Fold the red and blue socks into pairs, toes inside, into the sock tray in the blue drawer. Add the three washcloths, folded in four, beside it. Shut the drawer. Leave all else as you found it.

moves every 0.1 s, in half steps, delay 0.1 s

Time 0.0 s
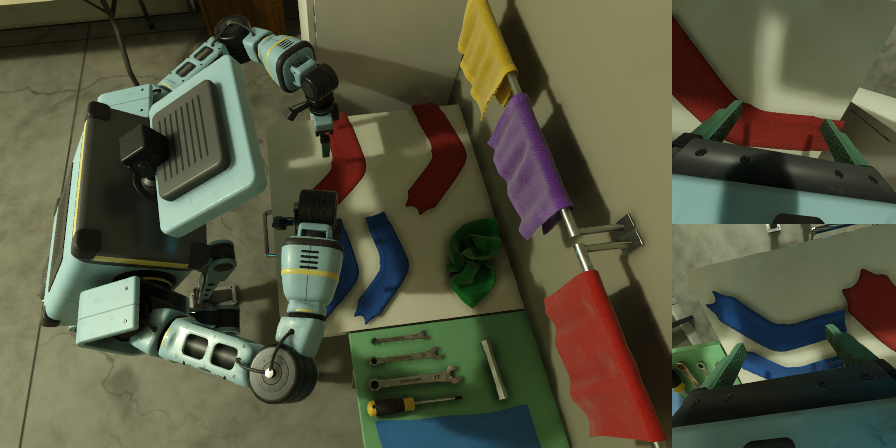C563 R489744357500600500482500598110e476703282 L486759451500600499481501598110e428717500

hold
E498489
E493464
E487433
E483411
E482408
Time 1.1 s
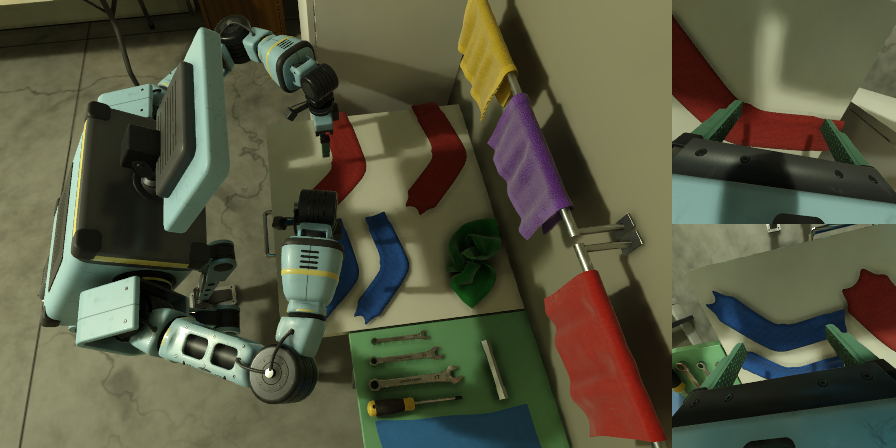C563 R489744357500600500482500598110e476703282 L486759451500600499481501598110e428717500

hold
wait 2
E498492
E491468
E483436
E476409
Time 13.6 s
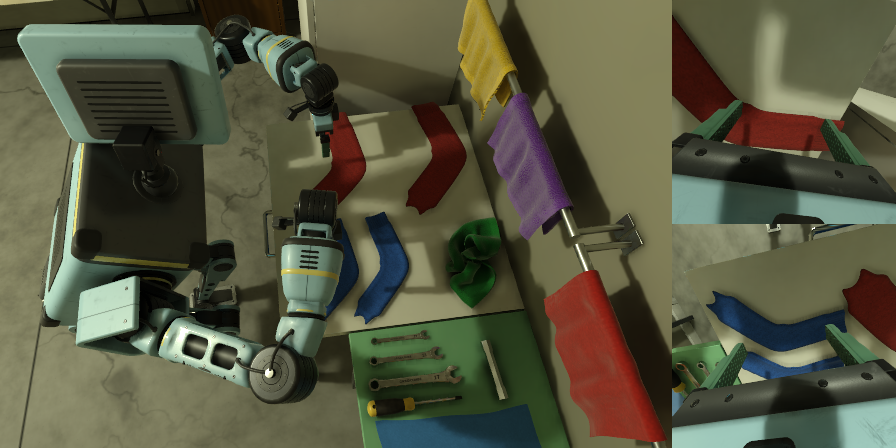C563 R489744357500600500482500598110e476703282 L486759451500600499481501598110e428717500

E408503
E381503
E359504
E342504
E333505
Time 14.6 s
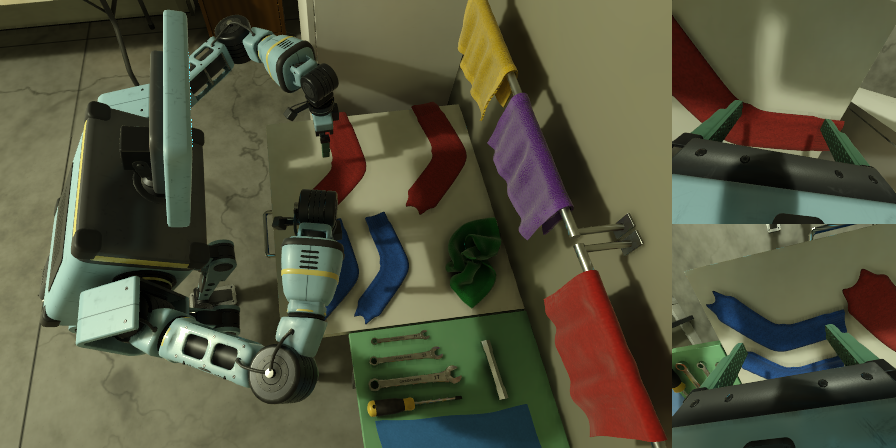C563 R489744357500600500482500598110e476703282 L486759451500600499481501598110e428717500

E418502
E450502
hold
hold
hold
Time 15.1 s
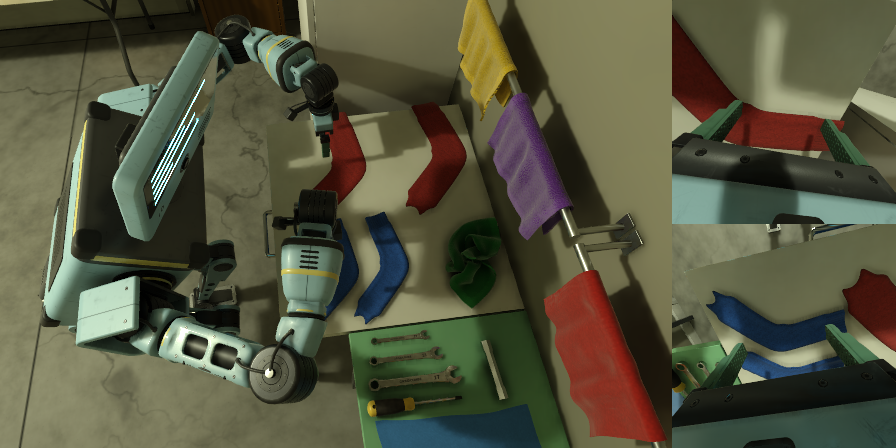C563 R489744357500600500482500598110e476703282 L486759451500600499481501598110e428717500

hold
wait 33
E508514
E524541
E544574
E559599
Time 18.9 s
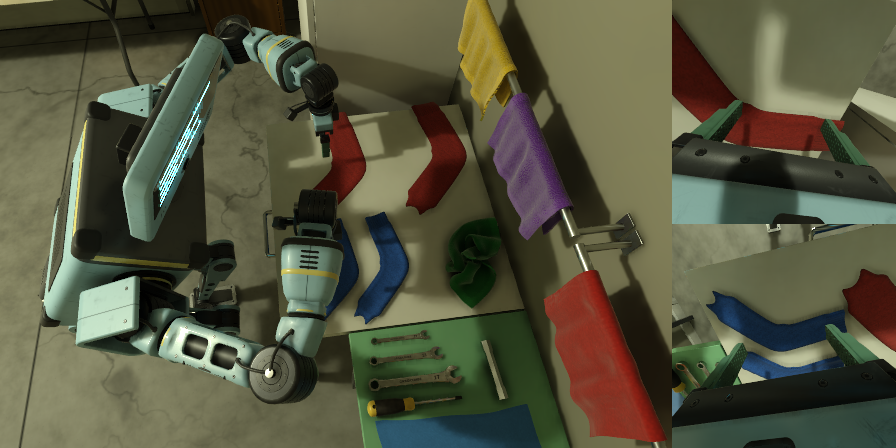C563 R489744357500600500482500598110e476703282 L486759451500600499481501598110e428717500

E563607
E556595
E538564
hold
hold
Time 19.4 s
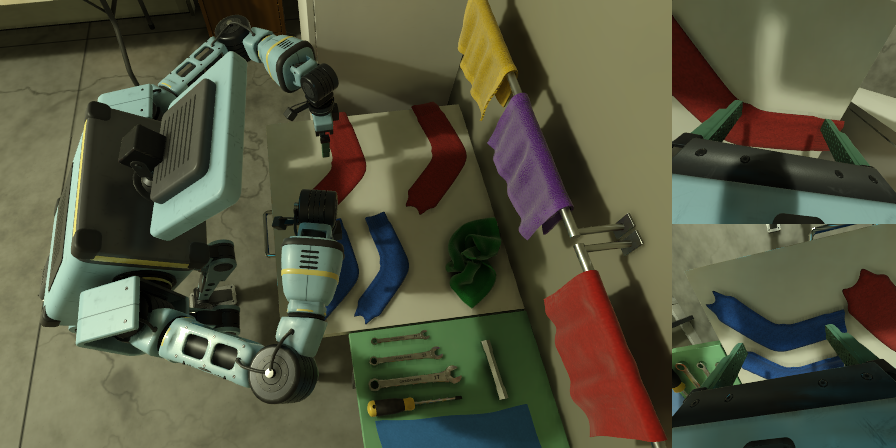C563 R489744357500600500482500598110e476703282 L486759451500600499481501598110e428717500

hold
hold
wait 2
R507500493500504500460 L509496487500500500460
R516502483500510500460 L521490472500498500460
R525504470500516500460 L535484453500498500460
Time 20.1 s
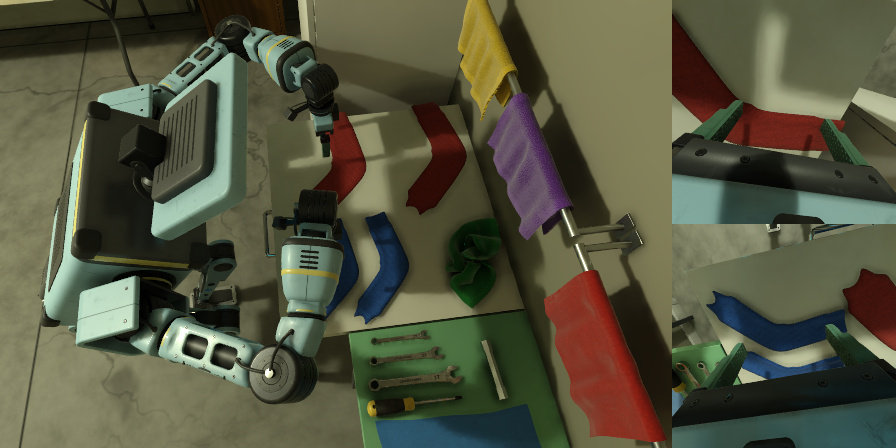C563 R490744356500600500483500599110e476703281 L487759450500600499481501598101e429717500

R532506465500520500500 L542484442500496500463
R534508465500522500500 L544486436
R533510467500522500460 L546488436500496500500
R531512467500522500466 L544490438e546482440
R531514469498522500500 L544492436502496498500e542482438
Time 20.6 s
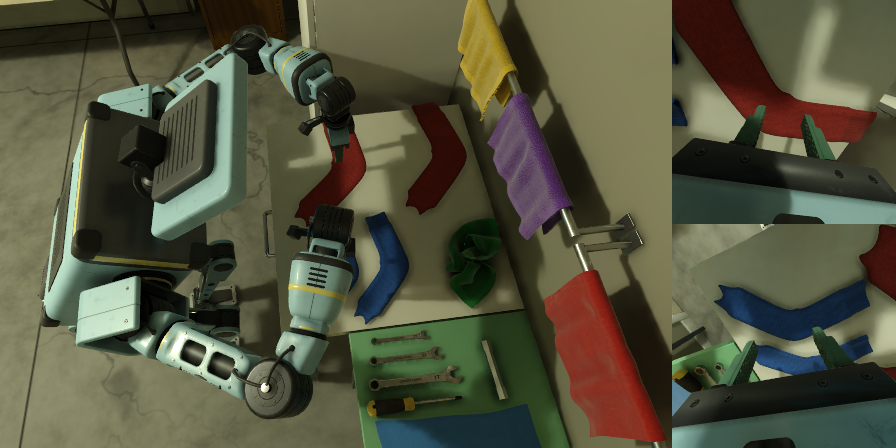C563 R497746348500600501501499600070e474705276 L498755435500600499478501598050e442714487

R531514471498522500500 L542494436
R531514473500522500500 L543498434500498500500
R531514475500522498500 L540500436500496500500
R530516477500522498500 L540500436
R528518479500524500500 L540504436500496498500
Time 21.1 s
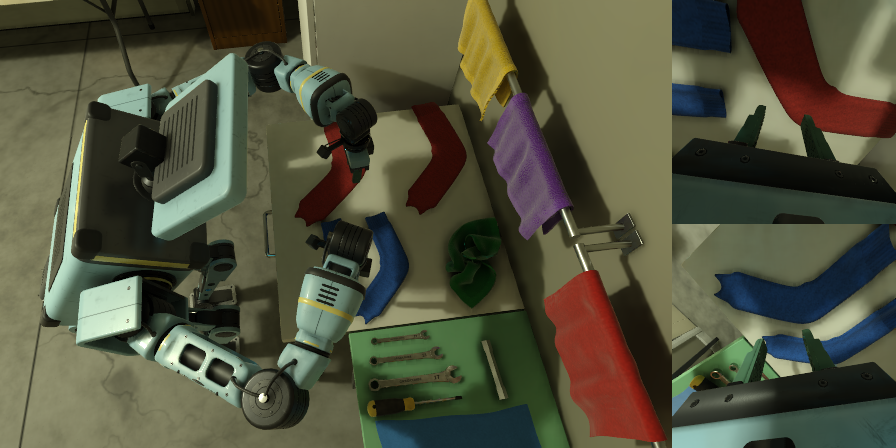C563 R506750340500600500522500598050e473708272 L509754418499600500475500597050e453712468

R528520479500524500500e497506492 L539508433
R528524481500524500500e497506492 L539514433498496500500
R526526482500524500500e500506498 L539516433
R526530482500522500500 L537522433500496500500
R526530484500522498500 L534522437
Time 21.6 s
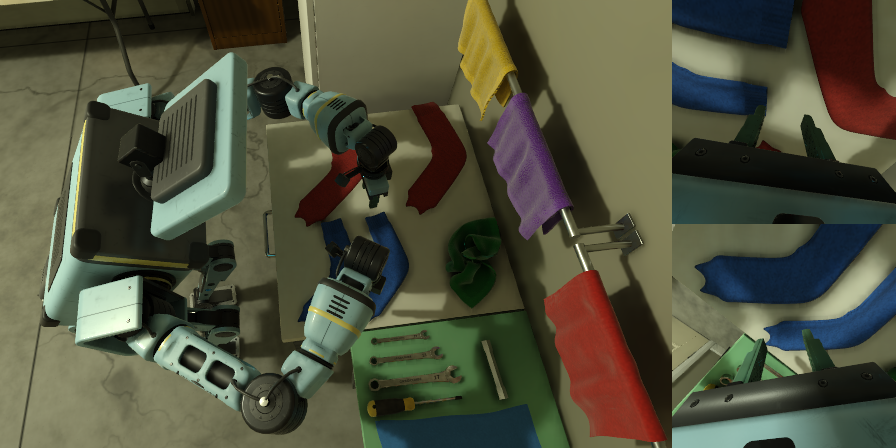C563 R513755335500600500541500591050e473710270 L519756402499600500472500596050e459713447

R521524488500518498500 L527518448500498498500
R513516493500512500500 L520514464500498498500
R506508499500506500500 L512508483
hold
R500500500
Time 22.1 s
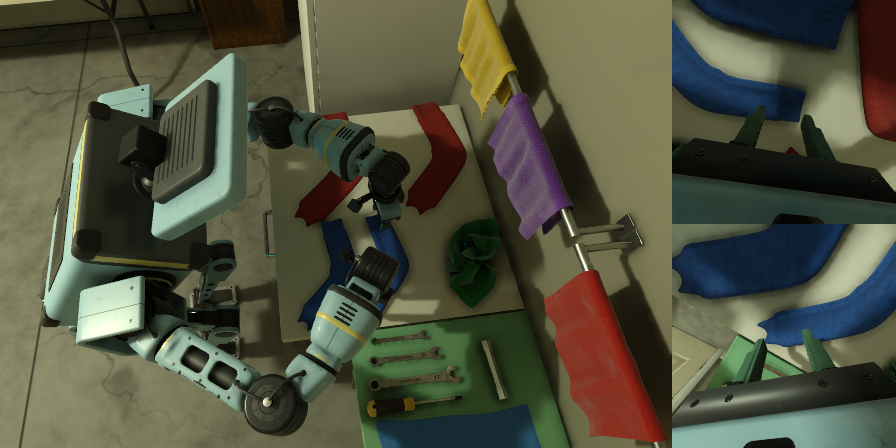C563 R518761332500600500555500584050e473712270 L526761388499600500470500595050e460715428

hold
R500500500 L500500500
R502506500 L500506498
R502514502 L500514496
R504524504 L503524494
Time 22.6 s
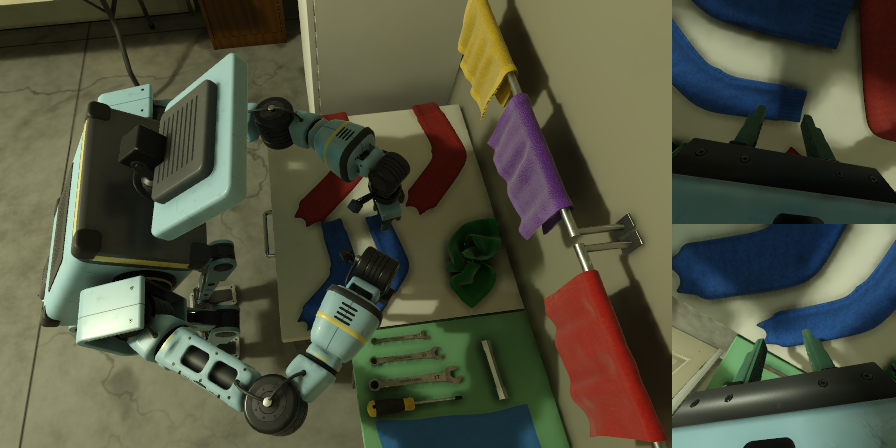C563 R518761332500600500555500584050e473713270 L526761388500600500470500595050e460715428

R503530506 L503530494
R503526506 L503526494
R502516504 L502518496
R500508502 L500508498
hold
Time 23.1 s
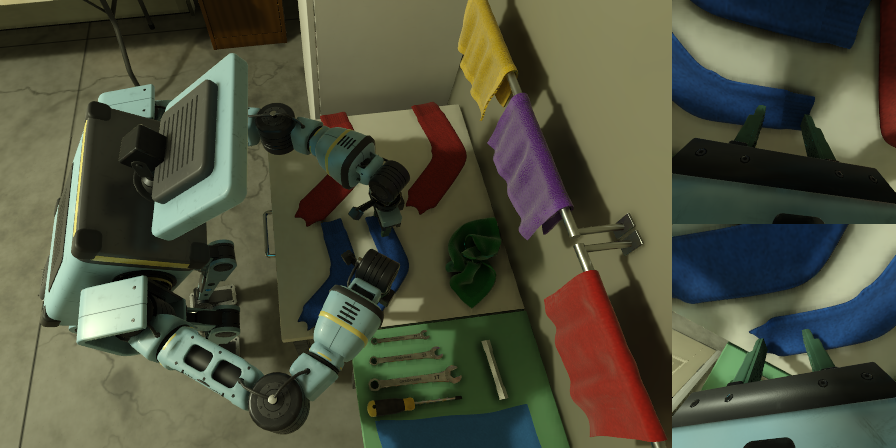C563 R519767333500600500555500584050e474715271 L527768387500600500470500595050e461719426

hold
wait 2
R500504500 L500504500
R502506500 L500506500
R500506500 L500506500
R500506500 L500504500
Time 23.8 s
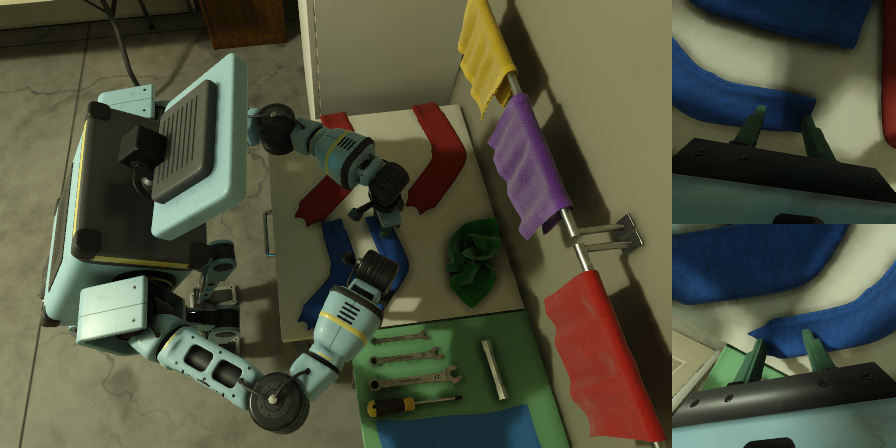C563 R519769333500600500555500584050e474716271 L526769387500600500470500595050e461719427

R500506500 L500506500
R500506500 L500506500
R500506500 L500506500
R500506500 L500504500
R500506500 L500506500
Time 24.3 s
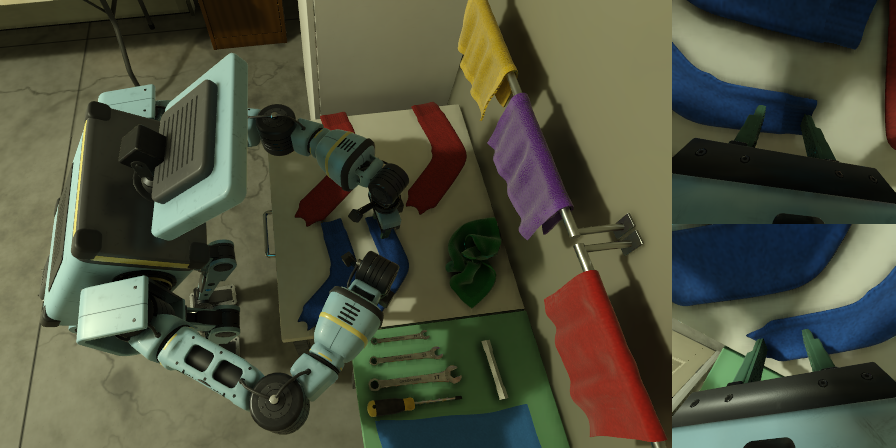C563 R519770333500600500555500584050e474717271 L526770387500600500470500595050e461720427

R500506500 L500506500
R500508500 L502506500
hold
hold
hold
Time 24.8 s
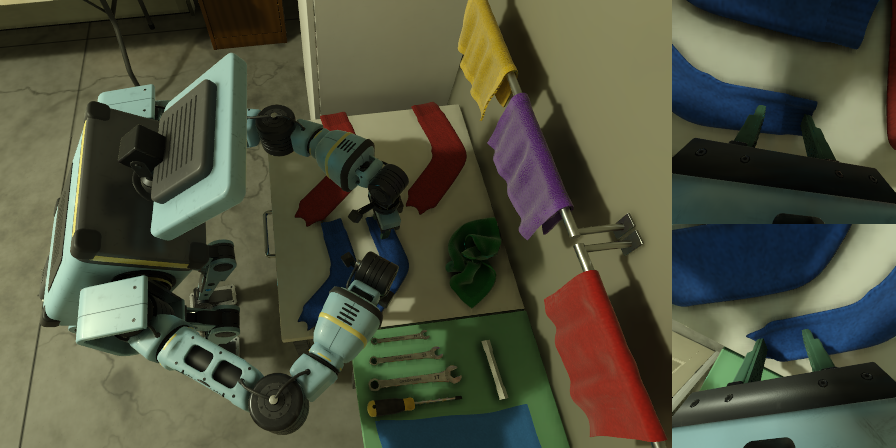C563 R519770333500600500555499584050e474717271 L526771387500600500470500595050e461721427

hold
R500506500500500502490 L500506500500500500490
R500506500500500502490 L500506500500500500490
hold
L502506500
R500508498498500500494 L502506500500500500494
hold
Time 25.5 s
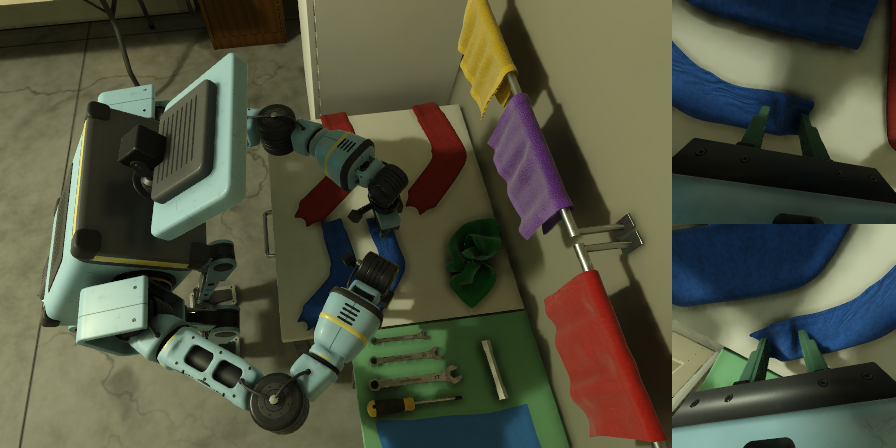C563 R519770334500600501555499584040e474717271 L526771387500600500470500595040e461721427

hold
R500506498
R500506498500500502492 L502506500500500500492
hold
hold
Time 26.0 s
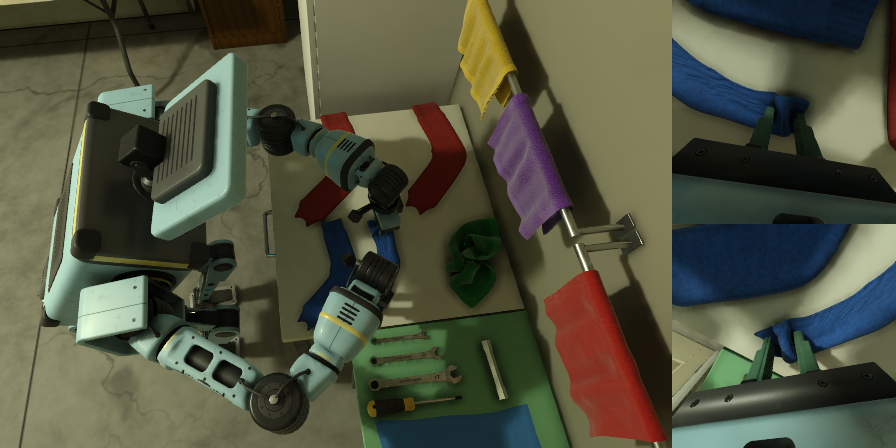C563 R519770334500600500555499584027e474717271 L526771386500600500470500595027e461721427

R500508498
R500508498498500500493 L500506500500500500493
hold
R498508498500500502492 L502506502500498502493
hold
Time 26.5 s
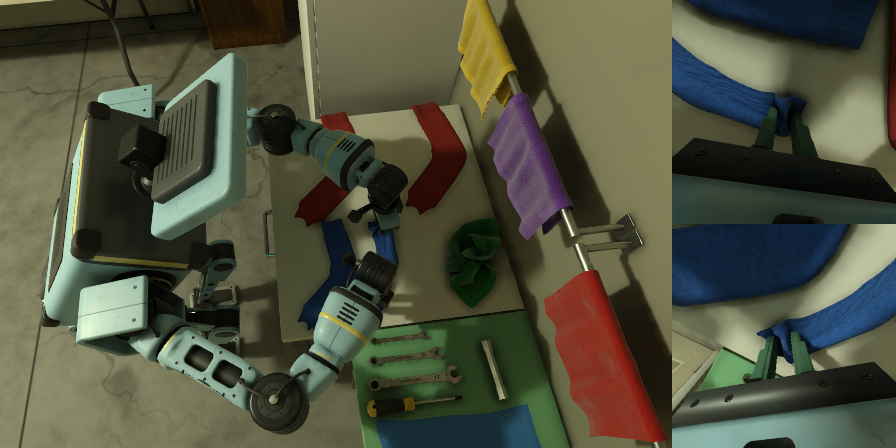C563 R519770334501600500555499584021e474717271 L526771386500600500470501596020e461721427

L502506500502500500500
R500506498
R500506498498502502493 L502506502500500500493
R500508498498502502493 L502506502500500500493
hold
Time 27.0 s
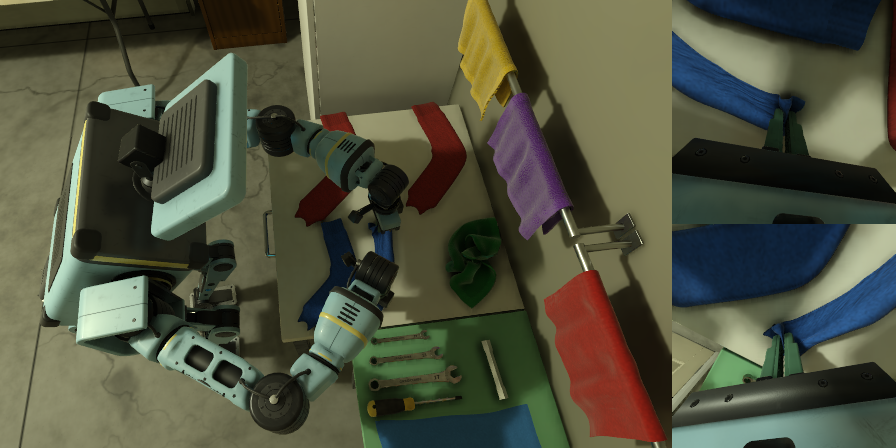C563 R519770334500600501555499583004e474717271 L526771386500600500470500595005e461721426

hold
hold
hold
hold
hold
hold
hold
hold
hold
R498506496
hold
R500508496
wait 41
R500498498 L502496500
R498486500 L500484498
R498470504 L498468496
R497460508498502500500 L496460496500502500500
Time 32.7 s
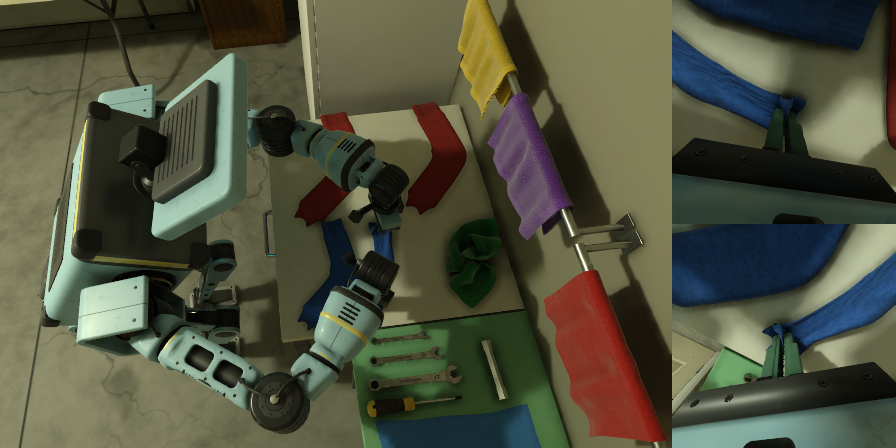C563 R519769334500600500556500583004e474716271 L527769386500600500470500595005e461720426

R495464506 L494464495
R491474505 L491474493502502500500
R482480500500502500500 L481480492502502500500
R470484499 L469484491
R458488496 L461486490500502500500
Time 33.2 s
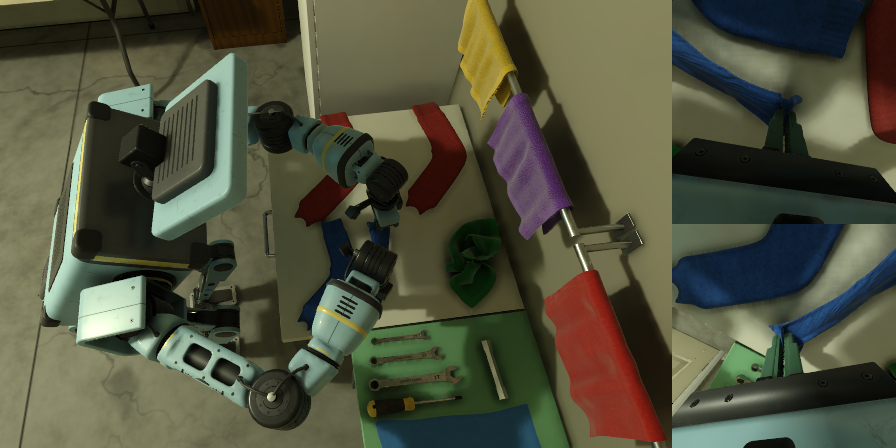C563 R517762335500600500556501583004e474713272 L525761384500600500471499596005e460716426

R452490495500502500500 L455490488
R452494493 L455494488e501496534
R454498496e486492481 L459498490500502500500e499494530
R458502498500502502500 L463504490
R462508496500504500500 L465510491498504502500
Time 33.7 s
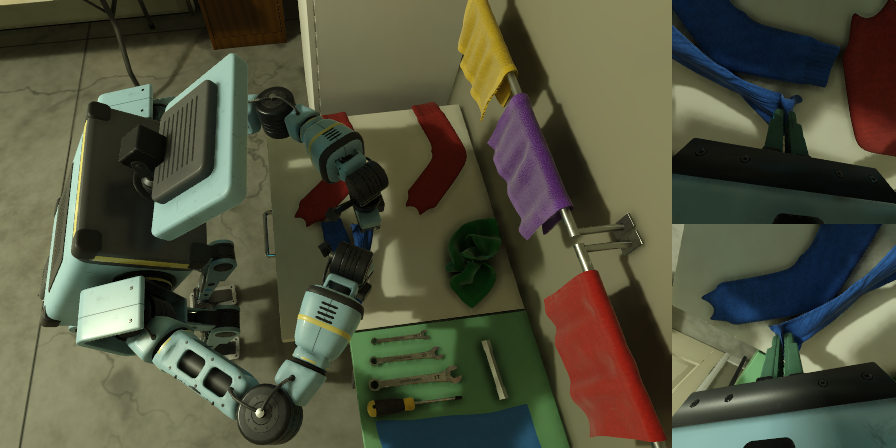C563 R505759334500600500558500582004e470712266 L513759381500600501473499596005e461715437

R462518496 L465516491
R464520496500502500500 L467518491500502500500
R470516497500502502500 L473516491500502500500
R480512498500502502500 L482514494
R490508499 L492508497
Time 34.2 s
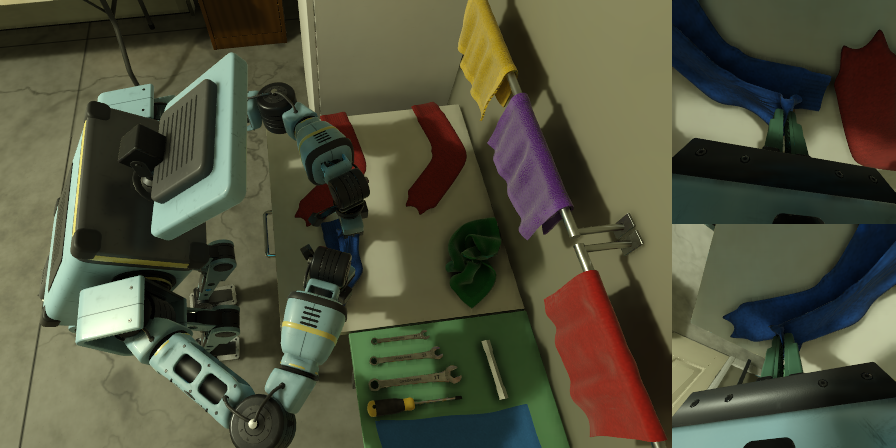C563 R495762333500600500560500580004e468713262 L504762379500600500475500597005e461717442

hold
hold
hold
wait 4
R496500502 L494500497
R490502501 L488502495
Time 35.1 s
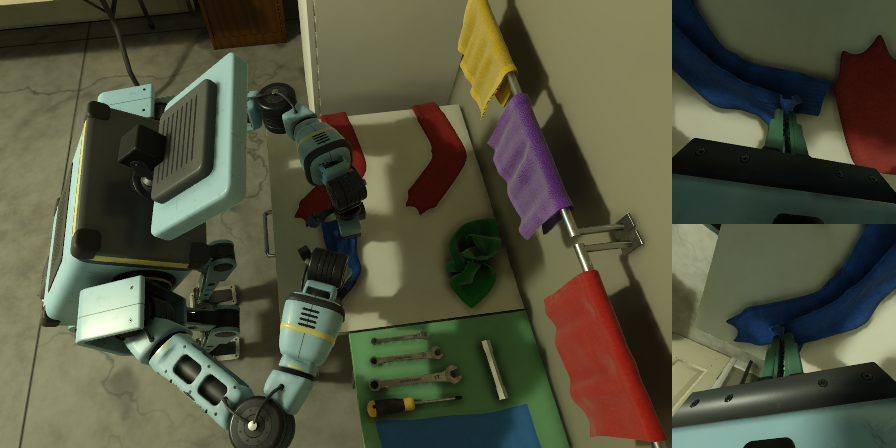C563 R494763333500600500560501580004e467714261 L503763378500600500476500597005e461718442

R486504503 L485506492
R484508502 L483510492
R486510503 L484512494
R488512501 L486512497
R490516501 L490516497
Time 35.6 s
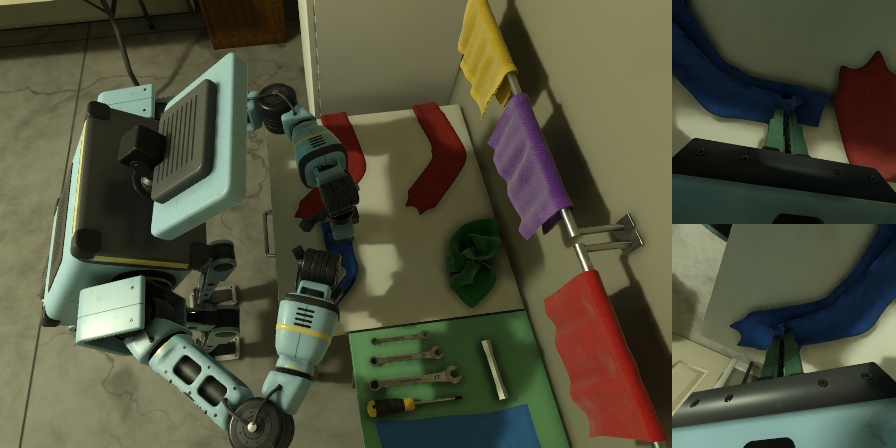C563 R490765334500600499560501580004e467714261 L499765376500600500476500597005e461719443

R494518499 L494518497e500502504
R496516500 L496516500
R498512500 L498512500
hold
hold
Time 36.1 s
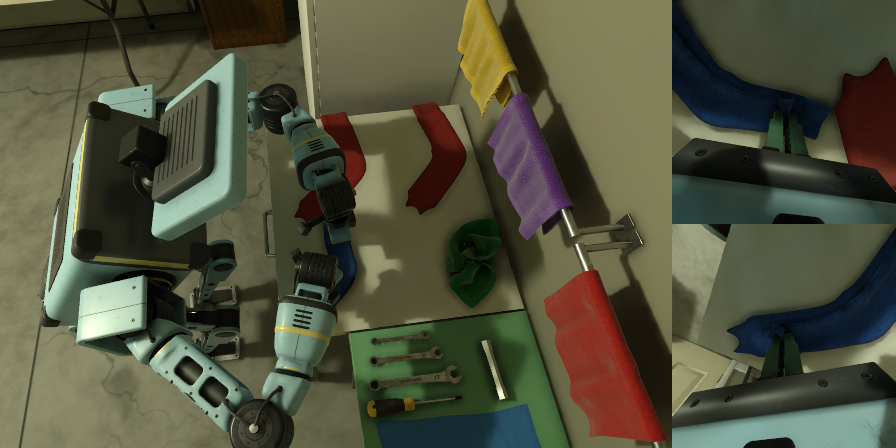C563 R489769334500600499560501580004e467716260 L497769376500600500476500597005e461721443

hold
R496500496500500500510 L500500504500502500509
R495500493500500500519 L499500510500502500518
R495500491 L497500512500500500500
R495500491500500500509e493496491 L497500510500500500509
R493500491e493496491 L497500510
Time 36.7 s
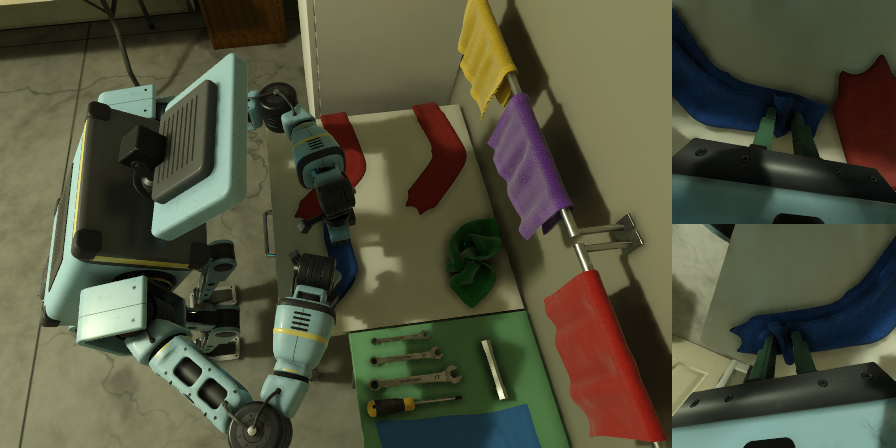C563 R488769333500600499560501580023e466716259 L497769378500600500476500597023e460721445

R493500491500500500509e493498491 L497500510500500500509
R493500491e493498491 L497500510
R495500491500500500509 L497500510500500500509
R495500491 L499500510
R495500493 L499502510
